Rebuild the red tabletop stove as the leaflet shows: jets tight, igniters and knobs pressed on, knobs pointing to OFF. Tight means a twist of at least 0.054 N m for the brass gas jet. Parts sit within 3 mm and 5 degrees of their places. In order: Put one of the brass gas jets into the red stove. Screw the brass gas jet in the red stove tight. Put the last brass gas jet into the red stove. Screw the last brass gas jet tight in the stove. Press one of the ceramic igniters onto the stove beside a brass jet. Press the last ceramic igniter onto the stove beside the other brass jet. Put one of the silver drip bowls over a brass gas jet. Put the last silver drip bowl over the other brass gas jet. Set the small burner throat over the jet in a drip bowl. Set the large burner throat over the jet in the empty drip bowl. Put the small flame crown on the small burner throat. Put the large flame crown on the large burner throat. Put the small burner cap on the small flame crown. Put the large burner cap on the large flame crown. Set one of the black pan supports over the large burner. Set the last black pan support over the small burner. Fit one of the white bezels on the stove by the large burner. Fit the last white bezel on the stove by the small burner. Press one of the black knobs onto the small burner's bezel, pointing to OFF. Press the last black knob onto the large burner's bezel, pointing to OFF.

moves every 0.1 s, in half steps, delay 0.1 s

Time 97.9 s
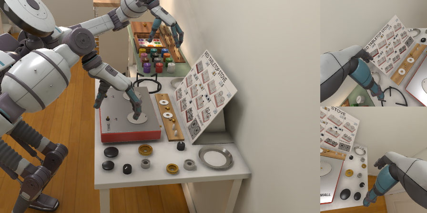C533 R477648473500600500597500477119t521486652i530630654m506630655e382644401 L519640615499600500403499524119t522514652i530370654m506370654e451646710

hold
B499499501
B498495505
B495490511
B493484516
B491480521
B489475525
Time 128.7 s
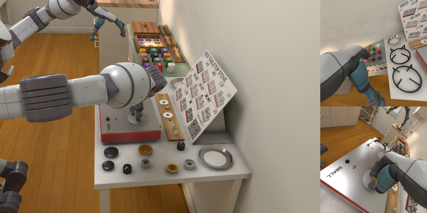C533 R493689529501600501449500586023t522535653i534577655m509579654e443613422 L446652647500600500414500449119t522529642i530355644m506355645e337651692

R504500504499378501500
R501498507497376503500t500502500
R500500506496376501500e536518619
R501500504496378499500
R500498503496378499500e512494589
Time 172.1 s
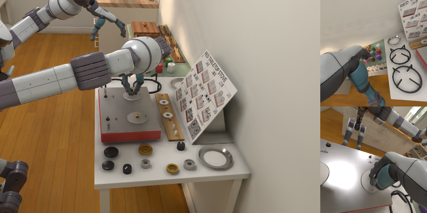C533 R485688577501600499409501541002t520547653i534568654m509571654e455616474 L446652648500600500414500449119t522529642i530355644m506355645e337651692

R496504496503620500500t502507498i499498499m500497499
R496504496504618501500t500501500i500499500m500499500e451404416
R496502496506602500500t500499500i500501500m500500499
R497498497504558499500t500499500m500501500e465440476
R499498499t500498500i500501500
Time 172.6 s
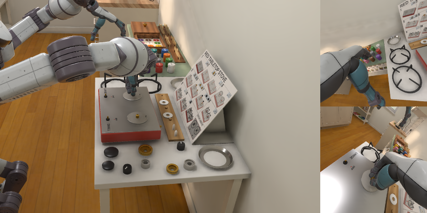C533 R484688576500600499485501599004t520546653i534569654m509573654e444595457 L446652647500600500414500449119t522529642i530355644m506355645e338651692

R501500499503502500500i500501500m500501500
Rt500496500i500504500m500504500
Rt501494500i500507500m500506500
Ri500508500m500506500
Ri500505501m500502501
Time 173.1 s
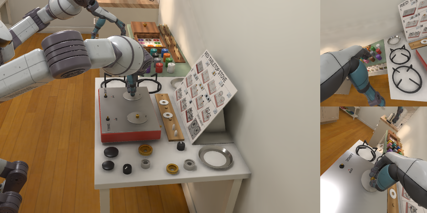C533 R484688576500600500488500599015t520541653i534574654m509578654e444595456 L446652647500600500414500449119t522529642i530355644m506355645e338651692

Rm500499501
R501500501500470500500m500498500
R501500501500428500500t501499501
R506506500499398501500
R507506501499384501500
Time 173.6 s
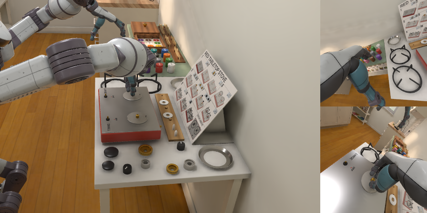C533 R484688576501600501456500590019t521538653i534578655m509578654e452609460 L446652647500600500414500449119t522529642i530355644m506355645e337651692

R503504503499380501500
R499500504496378501500e513554633
R499500504494376500500
R500500506494376500500
R500500506496380501500e479512613
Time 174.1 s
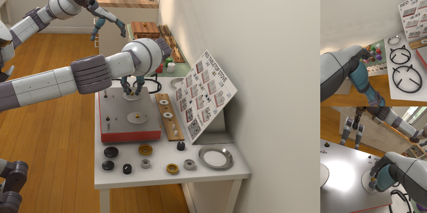C533 R485688576501600502401500512019t521538654i534578655m509578654e456623483 L446652648500600500414500449119t522529642i530355644m506355645e338651692

R499500504496386499500
R497498503496390499500e468464570
R497498503496388499500e464444552
R497498503497384497500
R497500500497380497500e493470487
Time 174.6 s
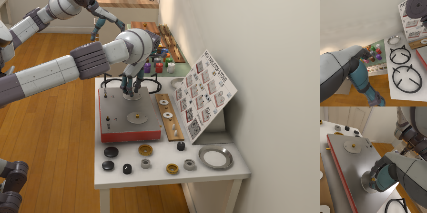C533 R484689577499600502440501420019t521538654i534578655m509578654e450619504 L446652648500600500414500449119t522529642i530355644m506355645e338651692

R497500500497378497500
R499498501500378497500
R497498500500378497500
R496498499500378497500e508472408
R496498499501376499500
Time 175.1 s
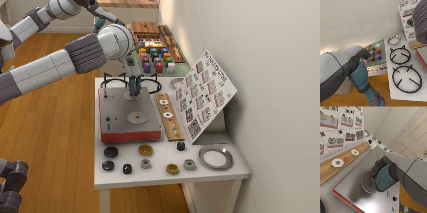C533 R484689577499600500545501411019t521538654i534578655m509578654e449610494 L446652648500600500414500449119t522529642i530355644m506355645e338651692

R496500499503376500500e522518374
R497500497503378500500e524538364
R500502497503382500500
R500500497504386499500t500502500i500498500
R497500497504396499500t500506500i500495500m500496501
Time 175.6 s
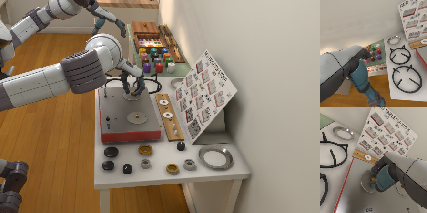C533 R484689577499600498599501511019t521538654i534578655m509578654e454615457 L446652647500600500414500449119t522529642i530355644m506355645e338651692

R499500496504408501500t500506500i500494500e498534407
R501500499504418501500t500506500i500494500m500495500e495522432
R503500500504450501500t500506500i500494500m500494500
R500500500504488501500t500506500i500494500m500494500
R500500500501508501500t500503499i499498499m500499499
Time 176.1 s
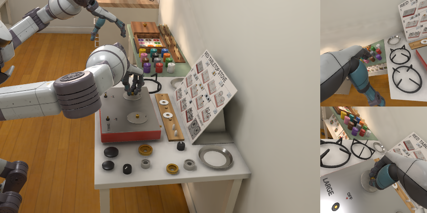C533 R484689576500600499572500569006t522545654i534571655m509572655e453620444 L446652647500600500414500449119t522529642i530355644m506355645e337651692

R499502501500514500500t500508497i498497498m499497497
R499502501500544500500t501512495i498496497m499495496e513524524
R499500501500578500500e516522551
R503500503500600500500t501511496i499493498m500493498
R501498504499610499500t501512496i499492498m500493498
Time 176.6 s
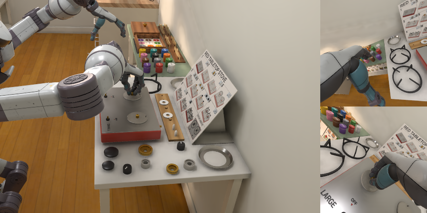C533 R483689576499600501594501535003t522547653i534570654m509571654e456622454 L446652647500600500414500449119t522529642i530355644m506355645e338651692

R503498503497616497500m500494498
R503500503496618499500t501513496e490468633
R504500501496620499500i498494498e485474633
R503500500496620499500e478474626
R503500500496620499500e472474617
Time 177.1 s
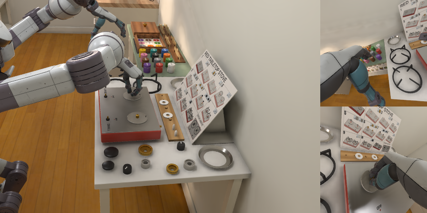C533 R483689577499600502582502443002t522546653i534568654m509570654e455617479 L446652648500600500414500449119t522529642i530355644m506355645e338651692

R504500499497622500500e479498599
R503500497496622501500e485516582
R504502496496620501500e484510569
R503500497497618500500e487506549
R501500496500618500500
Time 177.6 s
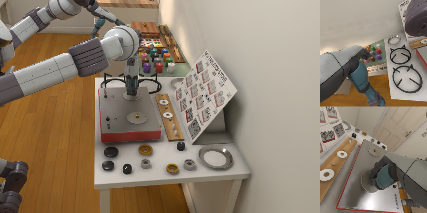C533 R484689578501600501475501403003t521546653i533568654m509570654e449616504 L446653648500600500414500449119t522529642i530355644m506355645e338651692

R503502494501616501500
R503502494500618503500
R500502494500620503500
R500502494501620501500
R500502494501620501500
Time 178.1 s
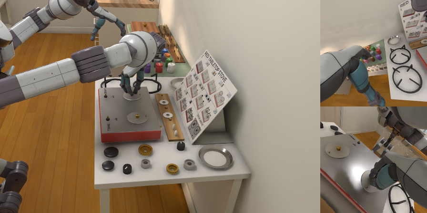C533 R485689577501600499403501476003t521546653i533568654m509570654e454622493 L446653648500600500414500449119t522529642i530355644m506355645e338651692

R499502493504622501500e511472374
R497502494504622501500
R497502494504620501500
R496502496503620500500t501509498i500497499m500497499e469426388
R496502496504618499500t500501500i500499500m500499500
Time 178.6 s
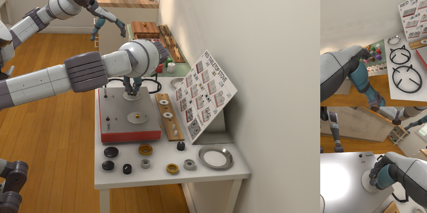C533 R484689577500600498435501576003t521546653i533568654m509571654e452609463 L446652648500600500414500449119t522529642i530355644m506355645e337651692

R497502497504602499500t500499500i500501500m500500499
R497506497506558500500t500499500m500500499
R499510499504520499500t501499500i499501500m500500499
Rt501499500m500501500
Rt501496500i500505500m500503500
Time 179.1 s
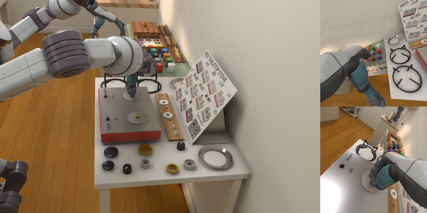C533 R484690576500600500489500599006t520544654i534569655m509573654e444596457 L446652648500600500414500449119t522529642i530355644m506355645e337651692

Rt500492500i500510500m500506500
Rt501491500i500510500m500507500
Rt501491500i500507500m500504500
R500502500500486500500i500504500m500499500
R501498501500446500500i500504500m501500500
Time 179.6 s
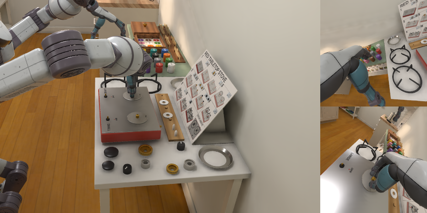C533 R484690576500600500489500599022t522538653i533579654m509580654e444595457 L446652648500600500414500449119t522529642i530355644m506355645e338651692

R504496501500408500500t500506499i500498499m500499499
R507500501499386501500t500513498i500494499m500497499
R506500503499378501500t499500500i501500500m500499500
R501500504497378503500t500498501i500499501m500499501
R500498506496378501500t500499500i500501500e504544639
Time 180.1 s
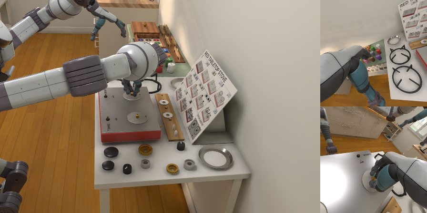C533 R485689576501600501421500561015t522542652i533578654m509577654e455617468 L446652647500600500414500449119t522529642i530355644m506355645e338651692

R500500506497376500500t501507498i499497499m500497499
R500498506496378499500t500499500i500501500m500499500
R499502504496382499500t500501500i500499500m500498499e478500603
R499498504496386499500t500504499i500497500m500497499e471474582
R497498503494386497500t501510498i499494499m499495498e467452561
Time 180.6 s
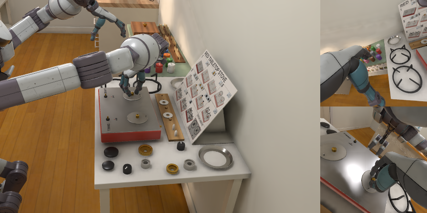C533 R485689577499600503410501456016t522541652i533579654m509576654e454624497 L446653648500600500414500449119t522529642i530355644m506355645e338651692

R497496503496384496500t499496501i500501501m500503501
R496496501497380497500t499495501m500502501e489466500
R496498501499378499500
R499498501499376499500t500497501m500502501
R499498501500376497500t500498501
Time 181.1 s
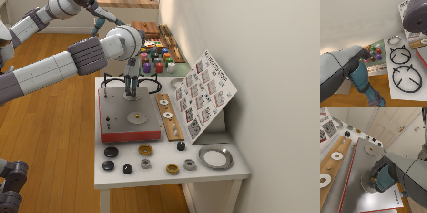C533 R484689577499600501506501400017t521540652i533578655m509576654e449613499 L446652648500600500414500449119t522529642i530355644m506355645e338651692

R494498500500376497500
R494498500501378499500e511480397
R496498499501378499500e520508380
R497500497503376500500e525536363
R499500496503380500500
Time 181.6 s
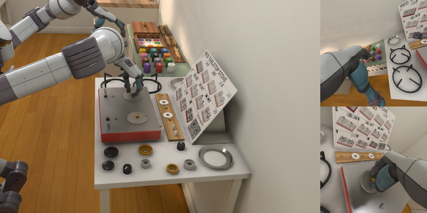C533 R483689577499600499588500452019t521538653i533578655m509578655e451609479 L446652648500600500414500449119t522529642i530355644m506355645e337651692

R499498496503384500500
R497498497503392500500t500504500i500496500m500496500
R499500499504404501500t500506500i500494500m500494500e501542401
R501500499504412501500i500494500e495526424
R501500499504438501500t500505500i500494500m500494500
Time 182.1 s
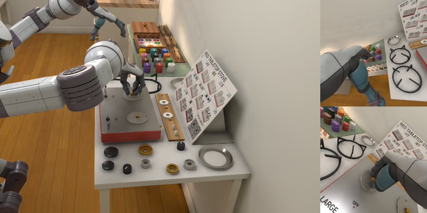C533 R483689576500600498587501549013t522541653i533575655m509575655e454619449 L446652647500600500414500449119t522529642i530355644m506355645e337651692

R500498500506478500500t500505500i500498500m500500499
R499500501503504500500t500505500i500499499
R499500501501512501500t500502499i500496499m500497499
R499500501500534500500t501506497i499493498m500493498e508514517
R501502501500568500500t502511496i499492498m499491498e515520547
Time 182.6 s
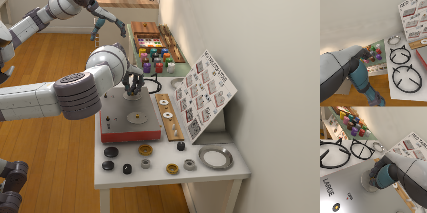C533 R484689576500600500577500564005t521546654i534571655m509572655e454622445 L446652648500600500414500449119t522529642i530355644m506355645e338651692

R500502503500594500500
R499500504499606499500t501511497i498493498
R501502504499614499500t501511496m500497498
R501502504497618500500t501507498i499495498m501498499e492466631
R503502503496620499500t501504499i499497499m501499500
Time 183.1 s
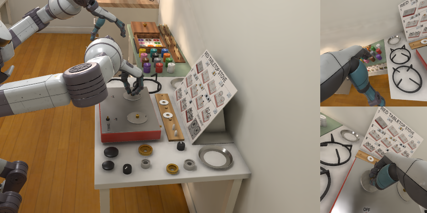C533 R483689577499600502599501490000t521547653i534569655m508567654e456620463 L446652648500600500414500449119t522529642i530355644m506355645e337650692

R503502503494620500500e483484629
R504504501494620500500e472472623
R504502501496622499500e475488609
R504502501496622499500e484514586
R506504497497620500500t501506498e485512573
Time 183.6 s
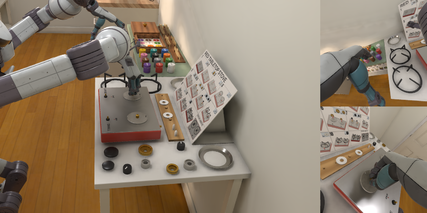C533 R483689577500600501536501407002t521546653i534569655m509567654e451615494 L446652648500600500414500449119t522529642i530355644m506355645e338651692

R506504497499620501500e485504556
R504504499499618501500t501507498i500498499
R506504497500616500500
R504504496500618500500
R503504494500620500500
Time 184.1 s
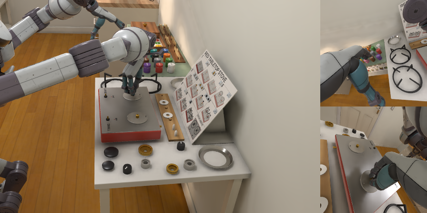C533 R484689578501600501427501432002t521546653i534569655m509567654e451621502 L446652648500600500414500449119t522529642i530355644m506355645e338651692

R501504493500620503500
R501504493501620501500
R501504493501622501500e512478378
R500504492504622501500
R497504491504620501500e489446368
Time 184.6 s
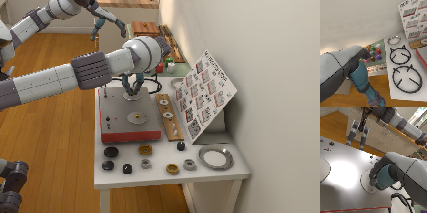C533 R485689577501600499406501535002t521546653i534569654m509567654e455618476 L446652648500600500414500449119t522529642i530355644m506355645e337651692

R496504493503620500500t502505499e473428384
R494504494503618500500t501501500i500499500m500499500e457410408
R494504494504612501500t500499500i500501500m500500499e444398440
R494502494504574501500t500499500m500501500e458428468
R496500496t500499500i500501500m500501500e485476481
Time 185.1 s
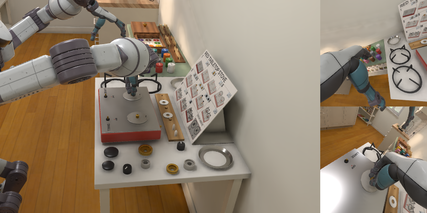C533 R484689577500600499476501597003t521545653i534569655m509568654e446599458 L446652647500600500414500449119t522529642i530355644m506355645e338651692

R497500497t500498500i500501500e499500487
Rt500496500i500503500m500502500e500502494
R497500500500500500500t500493500i500508500m500508500
R497500500t501495500i500509500m501510500
Ri499506500m501509500
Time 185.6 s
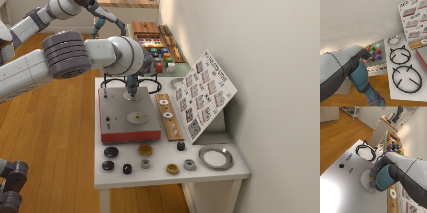C533 R484688576500600500488500599015t521540653i534575655m509575654e444596456 L446652647500600500414500449119t522529642i530355644m506355645e338651692

R501500499500496500500i499501500m500503500
R503500500500462500500m500499500
R503502500500420500500
R506506500499394501500m500498500
R506504503499384501500
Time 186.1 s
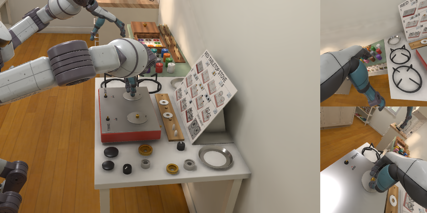C533 R484688576501600500452500588020t522538653i533578655m509579654e452611460 L446652647500600500414500449119t522529642i530355644m506355645e338651692

R503502506499378501500e529572623
R500500506499376501500
R499500504496376501500
R499502504494378500500e486522631
R500500506496380499500
